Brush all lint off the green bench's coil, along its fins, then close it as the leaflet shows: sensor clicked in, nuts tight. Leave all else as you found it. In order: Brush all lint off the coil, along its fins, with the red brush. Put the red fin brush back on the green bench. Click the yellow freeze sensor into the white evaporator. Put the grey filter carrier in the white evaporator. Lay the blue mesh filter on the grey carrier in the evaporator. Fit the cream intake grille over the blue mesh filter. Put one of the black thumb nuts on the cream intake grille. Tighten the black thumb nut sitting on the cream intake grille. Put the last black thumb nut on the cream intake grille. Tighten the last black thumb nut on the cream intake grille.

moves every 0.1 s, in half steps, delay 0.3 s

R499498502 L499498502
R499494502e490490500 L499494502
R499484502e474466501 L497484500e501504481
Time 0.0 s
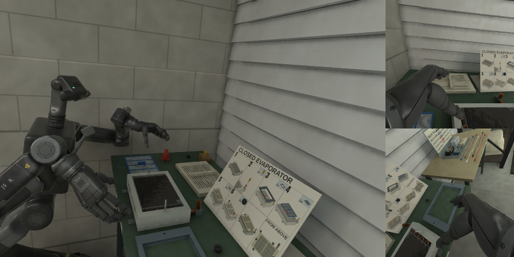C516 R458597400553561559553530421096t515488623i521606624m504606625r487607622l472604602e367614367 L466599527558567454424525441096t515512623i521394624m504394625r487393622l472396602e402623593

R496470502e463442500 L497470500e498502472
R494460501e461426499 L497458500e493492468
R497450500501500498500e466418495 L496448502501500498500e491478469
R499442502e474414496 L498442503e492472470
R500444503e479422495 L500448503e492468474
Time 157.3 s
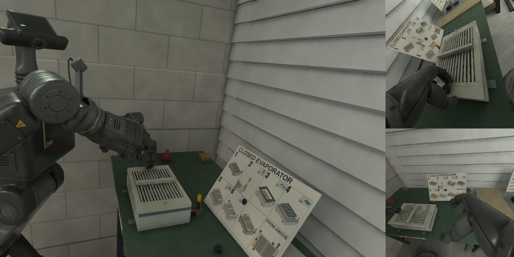C516 R466553381489577563598499518078t515500624i524593626m507594625r490541566l479539560e396560306 L457623509500600500421500562035t515479624i524429625m506427625r490460566l479461559e380600566

L475500556t494493499
L456502510t498498500
L463498476
L477500471t501500500
L486500485i501508499
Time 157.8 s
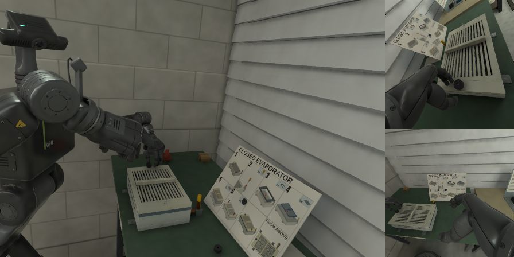C516 R467553381489577563598500518078t515500624i524593626m507594625r490541566l479539560e396561306 L461623520500600500421500561036t515479624i524427625m506428625r490460566l479461559e375597568

Li500510499
Li500511499
Li500512499m500503500
Li499512499
Li498513498m501504499
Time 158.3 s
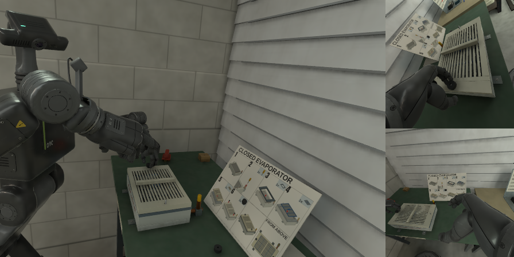C516 R467553381489576563598500518078t515500624i524593626m507594625r490541566l479539560e396561306 L458623516501600500421501561040t515478624i524422626m506425626r490460566l479461559e374597568

L484500491i498514498m501505499
L470500473
L481502462i498514497
L518500458i499507498m500510498
L553500484i500495501m500508498
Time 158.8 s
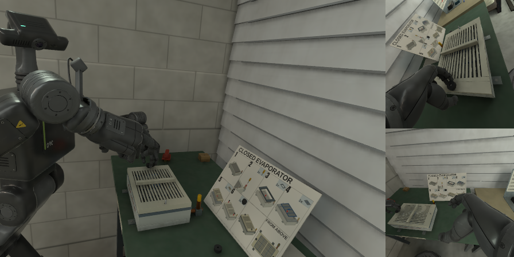C516 R467553381489576563598500518078t515500624i524593626m507594625r490541566l479539560e396561306 L457623514501600500421501561039t515478624i524426626m506423626r490460566l479461559e374598567

L568498529i501491502m499500500
L543500560m500497500
L500498572t494495500m500496501e459476515
L465502541t496495499i500498500
L456500496t499499500
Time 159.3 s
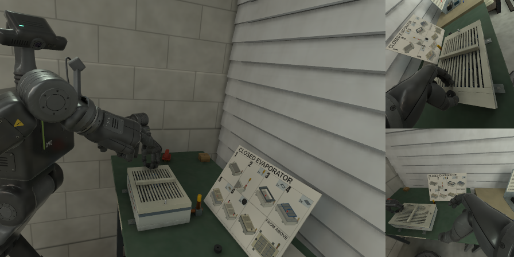C516 R466553381489577563598499518078t515500624i524593626m507594625r490541566l479539560e396561306 L463623512500600500421500562039t521485625i523430625m506431625r490460566l479461559e382598567

L456498461
L454500444i501504500
L476500448i501510499
L517500453m501507498
L553498484i500501500m500506499
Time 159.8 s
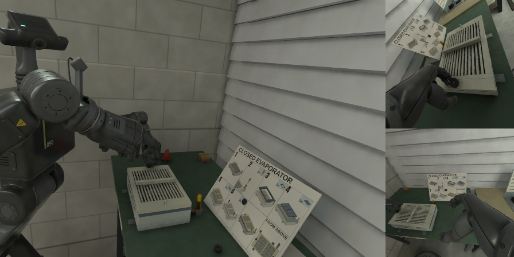C516 R467553381489577563598500518078t515500624i524593626m507594625r490541566l479539560e396560306 L457623515501600500421501561041t515479624i523421626m506424626r490460566l479461559e373597568

L567500531i500499500m500501500
L542500562
L501500574e458476517
L466500544t497494499e442482512
L455500494t499498500
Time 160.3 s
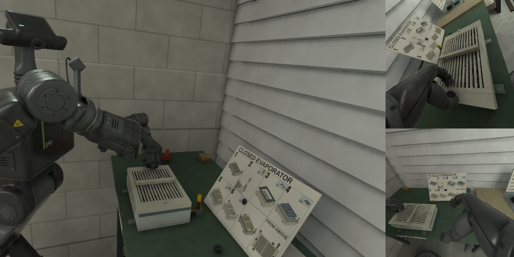C516 R466553381489576563598499518078t515500624i524593626m507594625r490541566l479539560e396560306 L463623512500600500421500562042t520485625i524428625m506428625r490460566l479461559e382597568

L458498460
L454500444t500501500
L476500448i501510499
L515500452
L553498484i500501500m500506498
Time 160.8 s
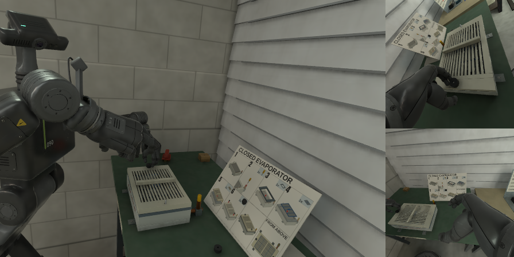C516 R467553381489577563598500518078t515500624i524593626m507594625r490541566l479539560e396560306 L458623517501600500421501561039t515478624i523420626m506428625r490460566l479461559e374595569

L567498531i500499500m500501499
L542500562
L500500572t495494499e458474517
L465502541m500499501
L455500494
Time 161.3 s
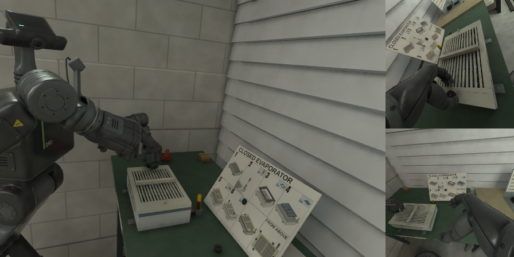C516 R466553381489577563598499518078t515500624i524593626m507594625r490541566l479539560e396560306 L463623512500600500421500562042t519485625i524428625m506428625r490460566l479461559e382596568

L456498461
L454500444
L476500448i500510500
L517500453m501508499
L555498485i500501500m500506498
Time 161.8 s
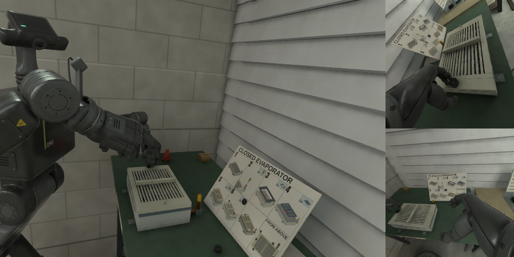C516 R467553381489577563598500518078t515500624i524593626m507594625r490541566l479539560e396560306 L457623515501600500421501561041t515478624i524421626m506424626r490460566l479461559e373594569

L569498530t500500501i500499500m500502500
L542500562m500499500
L500500572m500499500e457472516
L465502541t497495499
L456500496t499499499
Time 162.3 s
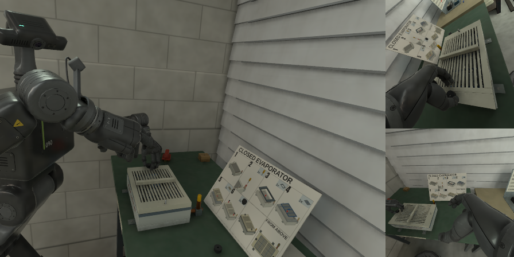C516 R466552381489577563598499518078t515500624i524593626m507594625r490541566l479539560e396560306 L463623512500600500421500562042t520486625i524428625m506429625r490460566l479461559e382594569

L456498461
L454500444t500501500
L475500445i501509499
L513500448i500508498
L548496478i500502500m501506499
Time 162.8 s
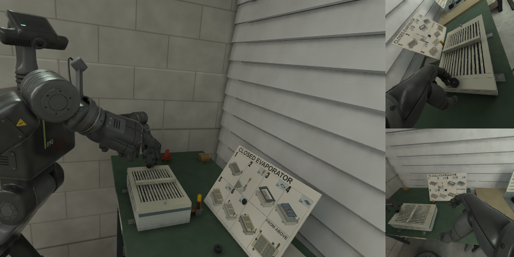C516 R467553381489577563598500518078t515500624i524593626m507594625r490541566l479539560e396560306 L457623516501600500421501561041t515479624i523421626m505426625r490460566l479461559e373593570

L561498522i500499500m500501500
L537502541
L497502532t495495499i500499500
L476502512t492492499
L480502500
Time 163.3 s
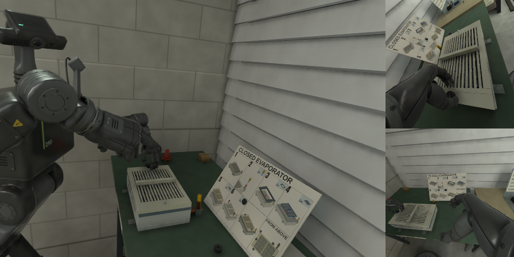C516 R466553381489576563598499518078t515500624i524593626m507594625r490541566l479539560e396560306 L462623511499600500421500562042t522485625i524428625m506428625r490460566l479461559e382594569

Lt500499500
Lt501501500
L500498500
hold
Lt500498500i500502500m500503500
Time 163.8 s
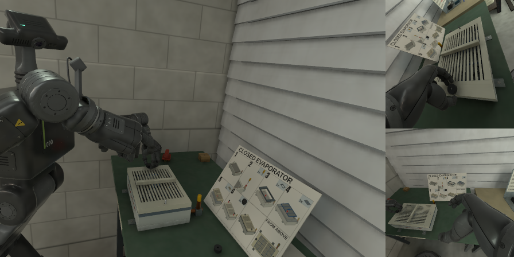C516 R466553381489577563598499518078t515500624i524593626m507594625r490541566l479539560e396560306 L460624513500600500421500562035t514478624i524428625m506428625r490460566l479461559e378592570

L502500501t500496500i500504500m500505500
Li500504500
L502500501t500496500i500504500m500505500
Lt500497500i500504500m500505500
Lt500497500i500504500m500505500
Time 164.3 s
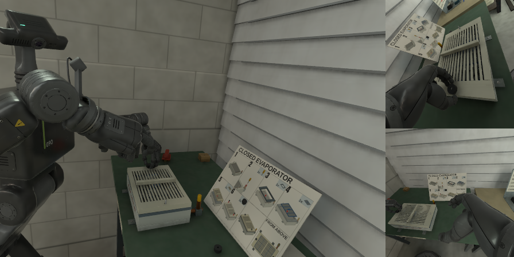C516 R466553381489577563598499518078t515500624i524593626m507594625r490541566l479539560e396560306 L460624514500600500421500562029t515475624i524431625m506432625r490460566l479461559e378592570

L502500501500504500500t500497500i500499500m500505500
L502500501500520500500t500496500i500499500m500499500
L500500500500538500500t501494499i499505499m500503499
L500500500500550500500t502481494i499512497m500509495r500500497l500500498
L502500501500556500500t502476491i498514496m499513494l501500497e531502498
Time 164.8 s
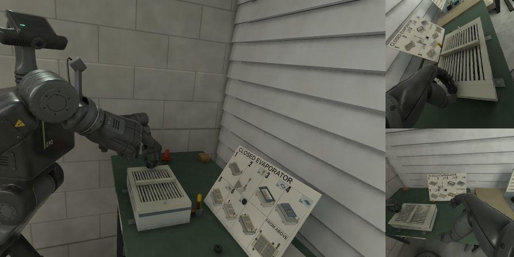C516 R466553381489577563598499518078t515500624i524593626m507594625r490541566l479539560e396560306 L460624514500600500425500566023t515472624i524432625m506437626r490460566l479461559e379591571

L500498500500550500500t500476491r500500497
L498498499500542500500t500474490i498516495m500512495r500500497l501499497
L498498499502538501500t499471488i498518494m500512495r500500497
L497498498502536501500t498469486i498520493m500513494r500500497l500500498
L497498498500536500500r500500497l500500498
